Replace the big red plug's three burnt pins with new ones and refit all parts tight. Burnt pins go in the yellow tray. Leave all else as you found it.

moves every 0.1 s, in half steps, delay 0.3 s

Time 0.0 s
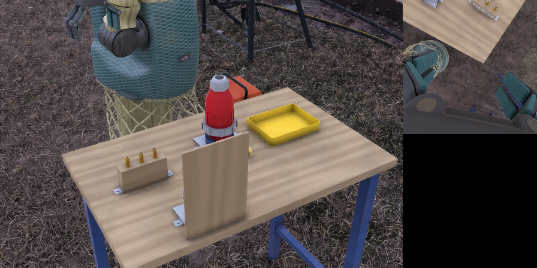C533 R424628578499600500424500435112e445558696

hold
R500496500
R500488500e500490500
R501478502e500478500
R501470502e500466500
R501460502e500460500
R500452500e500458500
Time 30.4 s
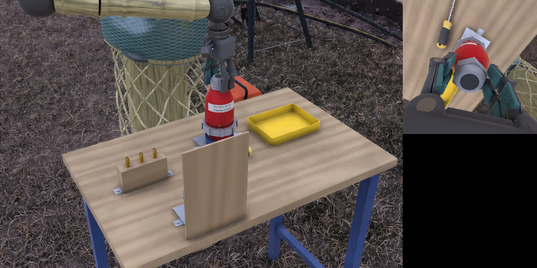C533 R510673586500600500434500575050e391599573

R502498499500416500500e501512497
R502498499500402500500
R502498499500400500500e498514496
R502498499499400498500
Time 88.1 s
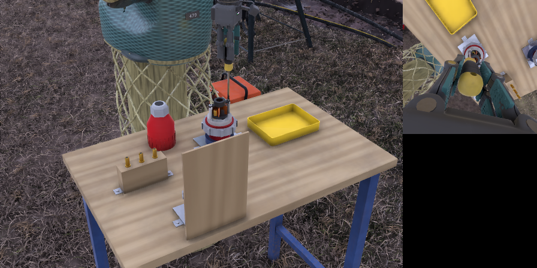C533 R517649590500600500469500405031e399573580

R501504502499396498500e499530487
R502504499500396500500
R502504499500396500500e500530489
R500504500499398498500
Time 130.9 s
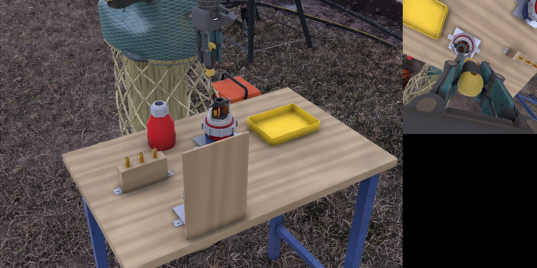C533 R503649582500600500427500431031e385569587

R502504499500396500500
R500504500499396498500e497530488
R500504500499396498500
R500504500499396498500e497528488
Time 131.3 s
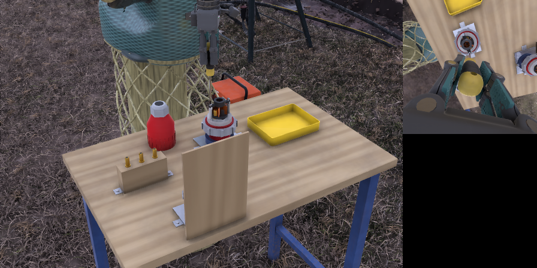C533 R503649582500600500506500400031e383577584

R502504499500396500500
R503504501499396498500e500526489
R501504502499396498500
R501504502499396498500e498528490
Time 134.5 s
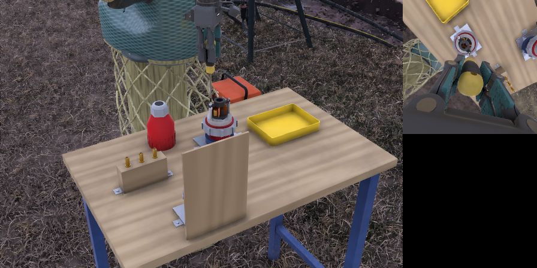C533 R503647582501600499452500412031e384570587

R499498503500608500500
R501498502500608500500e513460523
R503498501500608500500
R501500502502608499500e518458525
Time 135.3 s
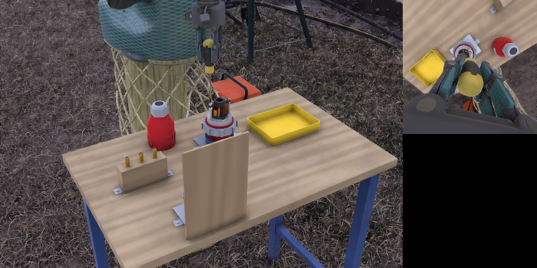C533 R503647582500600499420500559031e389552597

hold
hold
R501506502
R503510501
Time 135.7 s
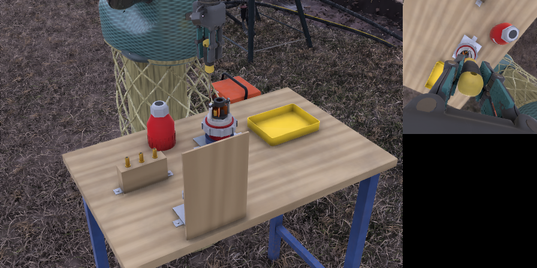C533 R503647582499600499430500572031e390550598

R503514501
R501514502499494498500
R498508501499456498500e488524483
R498506501499414498500e479544472
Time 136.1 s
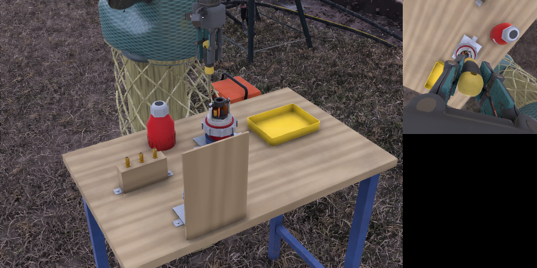C533 R503648582499600499430500572031e390551598

R499506498501396497500
R499506498502392499500e481550473
R500506500499392498500
R501506502499392498500e487544477
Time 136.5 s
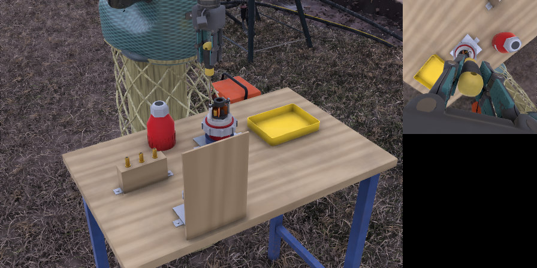C533 R503649583500600499407500536031e388557593

R502506499500392500500
R502506499502394499500e490542478
R502506499502396499500
R500506500499396498500e490538483
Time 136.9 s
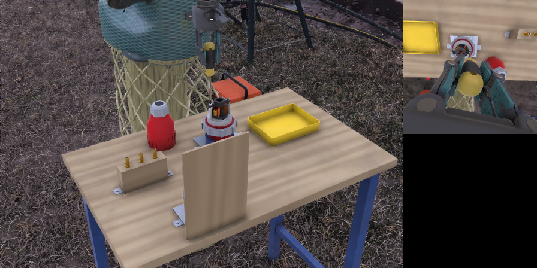C533 R503649582500600499405500467031e385564590

R501506502499396498500
R500506500499396498500e498534486
R502506499500396500500
R500506500500396500500e496532486
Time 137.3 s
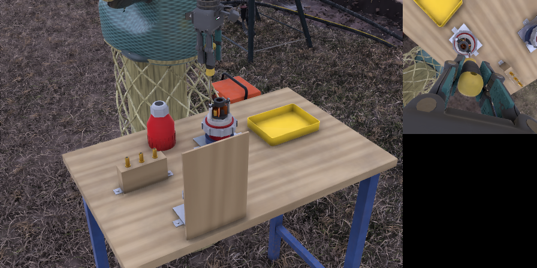C533 R503649582500600500456500410031e384571586

R500506500499396498500
R500506500499396498500e497530488
R502506499500396500500
R502506499500396500500e500526489
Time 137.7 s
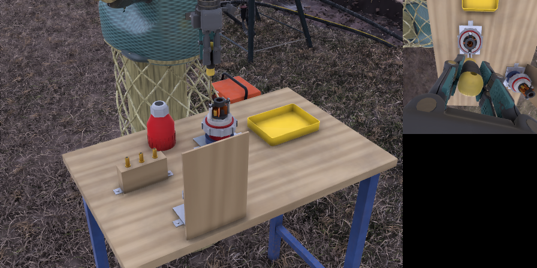C533 R503649582500600500541500409031e383578583

R500506500499396498500
R500506500499396498500e498526490
R500506500499396498500
R500506500499396498500e499524492
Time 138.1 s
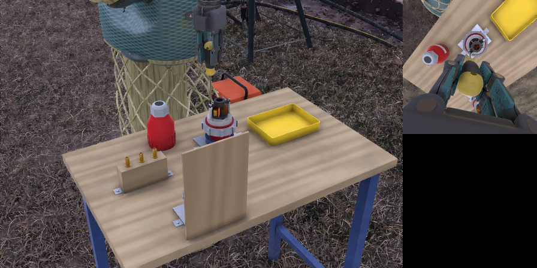C533 R503649582499600501589501455031e383582581

R500506500499396498500
R500506500499406498500e499524492
R500506500500444500500
R502506499500480500500
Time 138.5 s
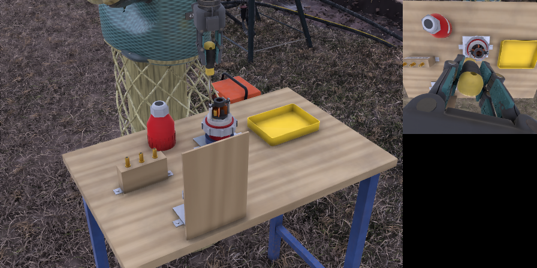C533 R503649582499600500595501530031e383586580

hold
hold
R500496500
R500486500499506498500
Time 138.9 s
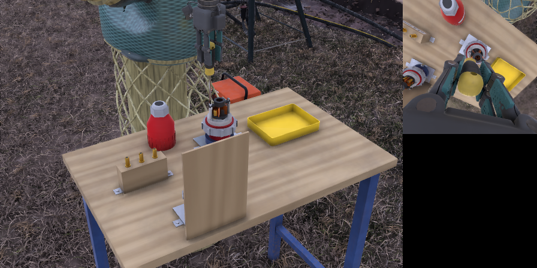C533 R503649582499600500573501568031e383589578

R500484500500544500500
R501490502500582500500e501484506
R501494502500598500500e501482508
R501498502501602502500e499482507
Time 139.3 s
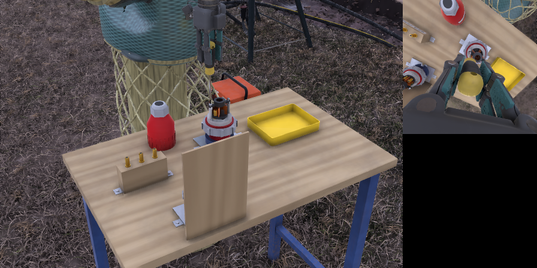C533 R503648582500600500577500564031e383587579

R500498500501602502500
R503500501500602500500e501478508
R503498501500602500500
R501498502501602502500e500480509
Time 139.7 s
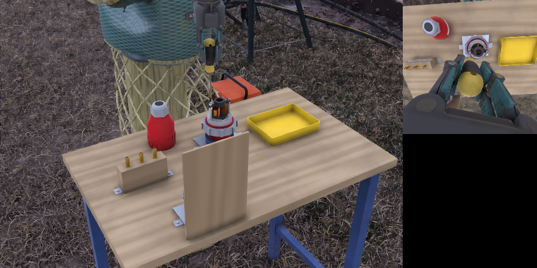C533 R503647582499600500600501505031e383584580

R500498500501604502500
R500500500500604500500e499478512
R500498500500602500500
R499500503500602500500e500476511
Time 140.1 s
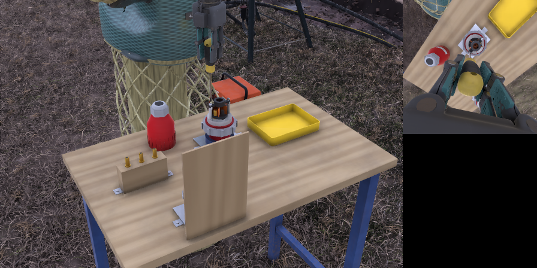C533 R503647582500600501568501426031e383578583

R501498502500602500500
R501500502501602502500e504472514
R500498500503602501500
R500498500500602500500e503470516
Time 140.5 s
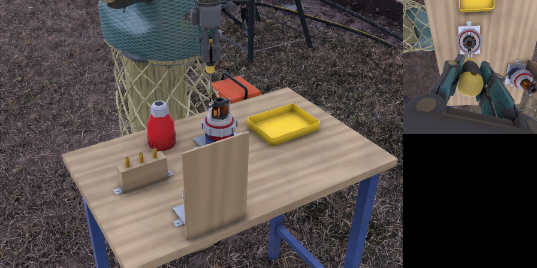C533 R503647582501600500506500400031e383574585

R501498502500604500500
R499498503500604500500e508466518
R501498502500606500500e508468518
R501498502501606502500
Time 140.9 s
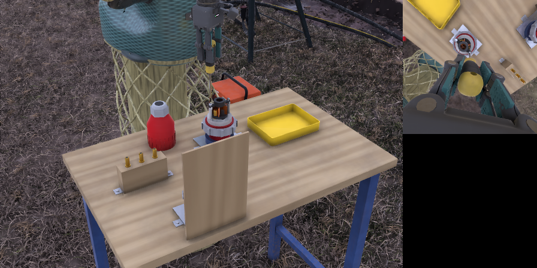C533 R503647582501600500435501424031e384567588

R501498502501606502500e514458522
R501498502500608500500
R501500502500608500500e517456527
R501498502500598500500
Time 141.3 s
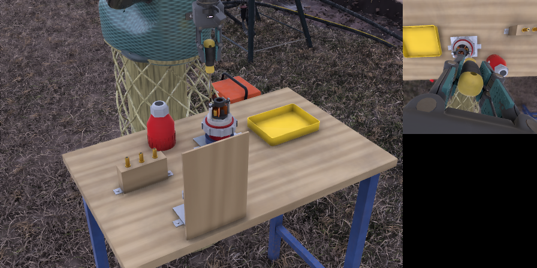C533 R503647582501600500400500494031e386559593

R501498502500558500500e509476516
hold
R499500498500502500500
hold
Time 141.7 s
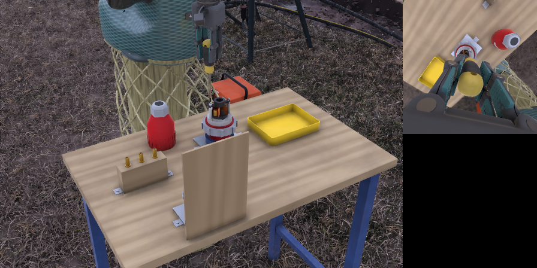C533 R503647582500600499426501567031e390549599

R501500502
R502504504
R501510502
R501514502
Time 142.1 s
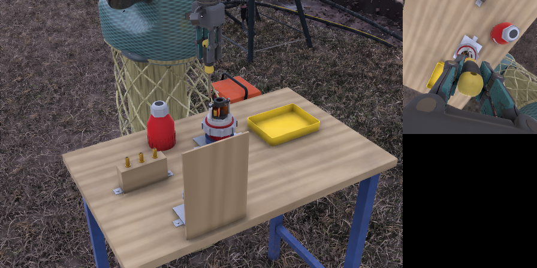C533 R502647582500600499432501573031e390549599

R501514502500490500500
R500508500500450500500e490528483
R500506500500410500500e480548472
R499506498502394499500
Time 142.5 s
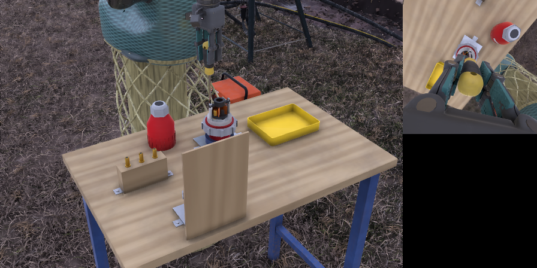C533 R503649582500600499431501573031e391549599

R499506498502394499500e482548471
R500506500500394500500
R501506502500394500500e487544475
R500506500500394500500
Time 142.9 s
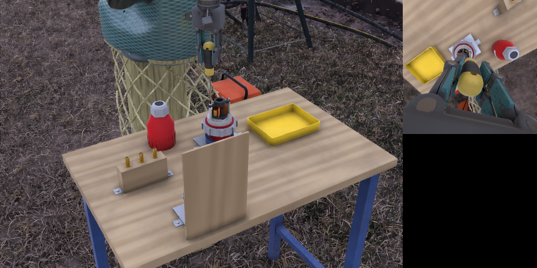C533 R503649582500600499403500526031e388556594

R499506498502394499500e490542478
R500506500502394499500
R500506500500394500500e494538481
R500506500500394500500
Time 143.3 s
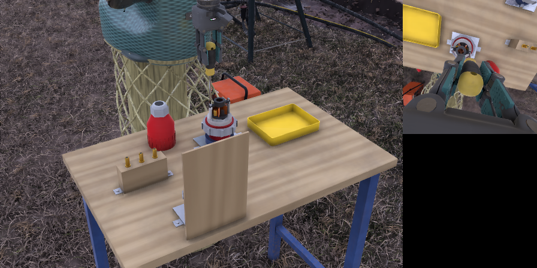C533 R503649582500600499414500449031e385564590

R500506500500394500500e497534484
R500506500500394500500
R500506500500394500500e498532486
R502506499500394500500
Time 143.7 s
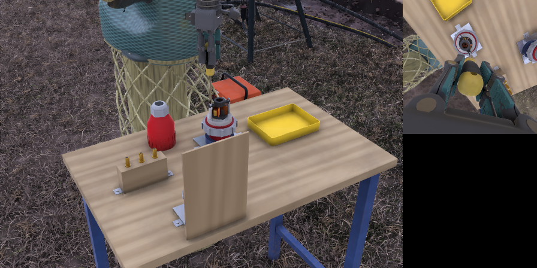C533 R503649582500600500485501401031e384573585

R502506499500394500500e499528487
R500506500499394498500
R500506500499394498500e497528488
R500506500499396498500
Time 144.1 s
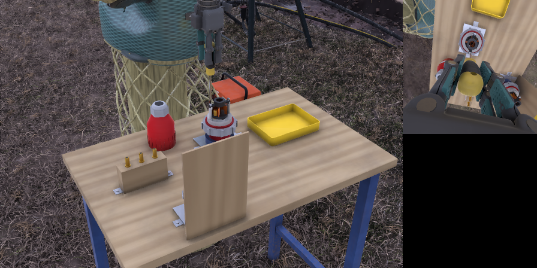C533 R503649582500600501552501415031e383578583

R500506500499396498500e498526490
R500506500499394498500
R502506499499406498500e499524492
R502506499500446500500
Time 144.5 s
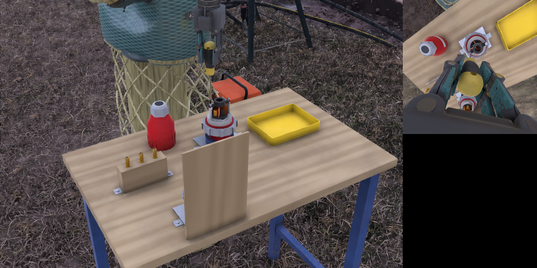C533 R503649582499600501599501486031e383584580

hold
hold
R500498500
R500488500
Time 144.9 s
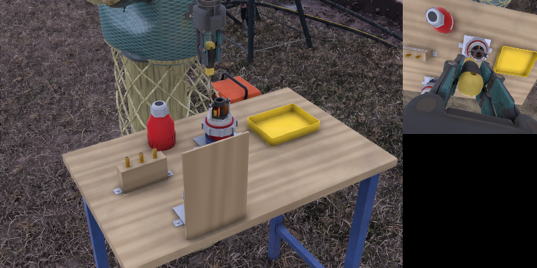C533 R503649582499600501593501538031e383586579

R502476499
R509468500
R534472493503498501500
R565484484506494504500e569486482
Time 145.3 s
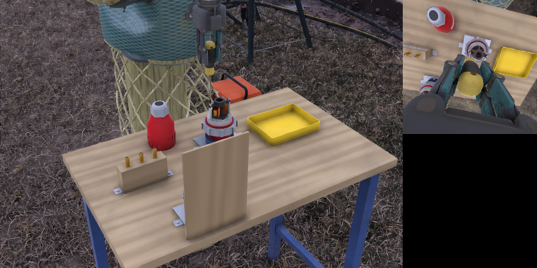C533 R503648582499600501592500539031e383586580

R599512466513494505500e607500469
R618540455519494509500e633514464
R616570452523494512500e642532464
R605594450525494511500e641554467
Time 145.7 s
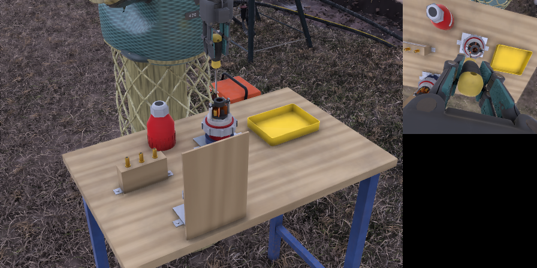C533 R510643580498600503591501541031e391583578

R594610451527494512500e634572472
R587618450528496514500e631584480
R577614456524496513500e625582490
R566604466518496511500e609574499
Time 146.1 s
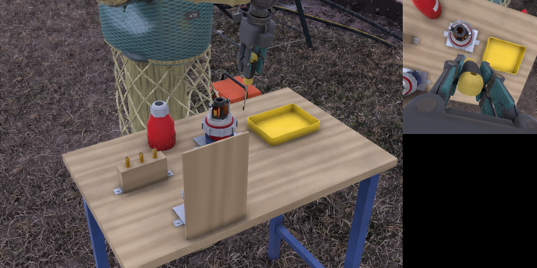C533 R537659569488597523589501545031e429593569

R541578479511498506500e571558501
R518556492505500502500e535540500
R505540496e513524499
R502534495e506518499
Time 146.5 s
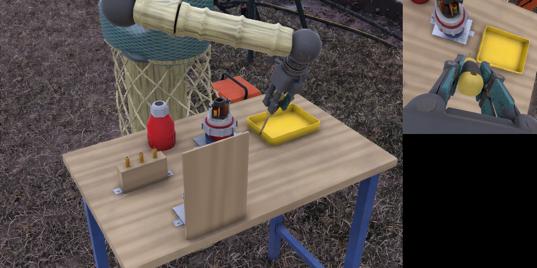C533 R552681561478590538588501548031e449607568

R508526488495500498500e504512500
R515520480489500496500
R520524471486500493500
R522532466482500490500
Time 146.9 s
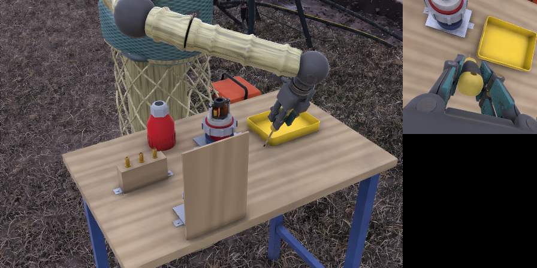C533 R555692558478589540588500548031e455614568

R521542464481500487500
R519548465478500486500
R517552466478500486500e494516496
R516556468476500487500e496520495
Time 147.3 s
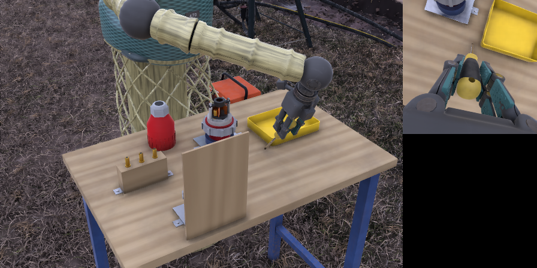C533 R558696553480592533588501548031e458615569

R514560474477502488500
R512560479479502488500
R509556485479500488500
R507552490482500489500
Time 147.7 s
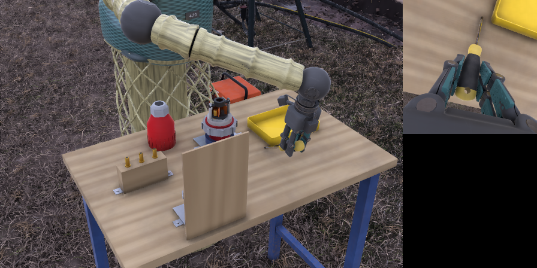C533 R562707545489597519587500549031e458618568

R504548494482500490500e483512497
R500542496485500491500e487514495
R499526498489500494500
hold
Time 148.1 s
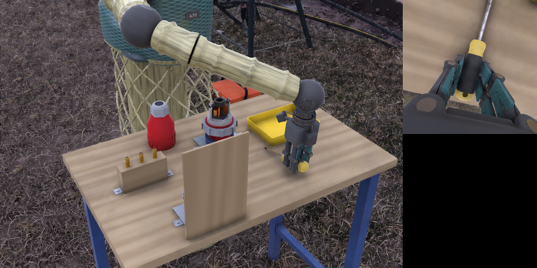C533 R565719542496600507588500548031e457621568

hold
hold
R500500500500500500500
hold
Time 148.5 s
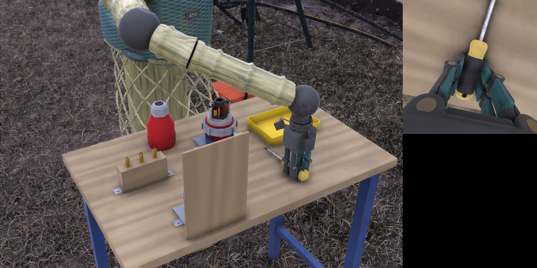C533 R565724541499600501588500548031e456623568

hold
R500500500
R500500500500500500512
hold
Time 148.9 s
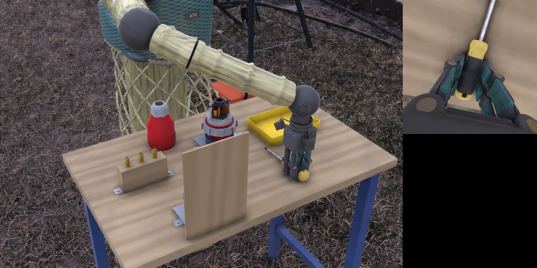C533 R565724541499600501588500548030e456622568

hold
hold
R500494500499500498500
R500480500497500497500
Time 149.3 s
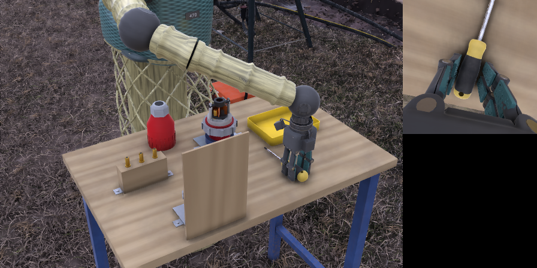C533 R565724541499600501588500548043e456622568

R496464502497502499500
R493452508500508500500
R483446521500522500476e472466497
R465442540500542500500e454454496
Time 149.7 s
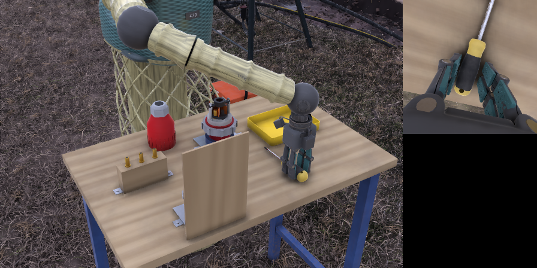C533 R565720541500600500588500548043e454619567

R448436554500560500500e440438499
R437430568503574501500e430436501
R433430574503582501500e426434505
R433430574503584501500e428432511
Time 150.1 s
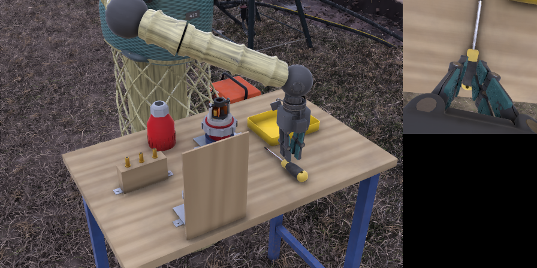C533 R559709547500600499596500526018e448612567

R432430573503584501500e430432514
R430432573503584501500e431436518
R429438576503584503500e435440521
R429454576503586503500e437448522
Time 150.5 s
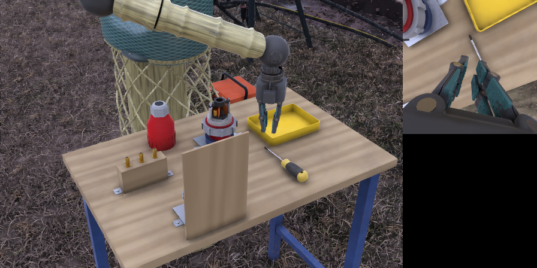C533 R543692564501600499591499459019e428594569

R432470573503584501500e441456520
R435488569503578501500e448468517
R445500558503566503500e460478514
R461510540503546503500e475488509
